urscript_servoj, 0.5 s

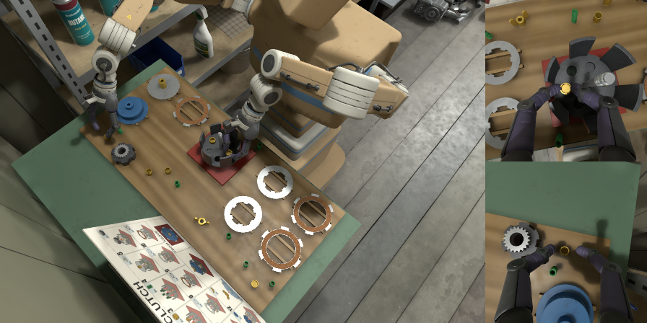R joints 124 23 -127 64 -49 18 -143, 648 -280 62, 48 11 -87, 22 -98 0, 33, tips 0 -25 146, 0 24 147. L joints 140 1 -106 115 -67 4 -73, 419 53 77, 50 -6 -87, -12 -99 -1, 14, tips 0 15 146, 0 -15 147. Torso joints 293. Base. Camera 731 404 970, -32 -30 -90, -72 70 2
servoj([2.1693, 0.4013, -2.2243, 1.1158, -0.8632, 0.3224, -2.5041]) # right
rq_move(189) # right
set_thumb([0.000, -0.025, 0.146]) # right
set_index([0.000, 0.024, 0.147]) # right
servoj([2.4371, 0.0161, -1.8505, 2.0060, -1.1753, 0.0681, -1.2741]) # left
rq_move(228) # left
set_thumb([0.000, 0.015, 0.146]) # left
set_index([0.000, -0.015, 0.147]) # left
set_torso([0.293])
set_base([0.000, 0.000, 0.0000])

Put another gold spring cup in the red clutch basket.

servoj([2.1691, 0.4000, -2.2236, 1.1159, -0.8637, 0.3218, -2.5029]) # right
servoj([2.4286, 0.0173, -1.8565, 2.0129, -1.1732, 0.0556, -1.2706]) # left
rq_move(255) # left
set_thumb([0.000, 0.007, 0.143]) # left
set_index([0.000, -0.004, 0.142]) # left
set_base([0.000, 0.000, -0.0004])
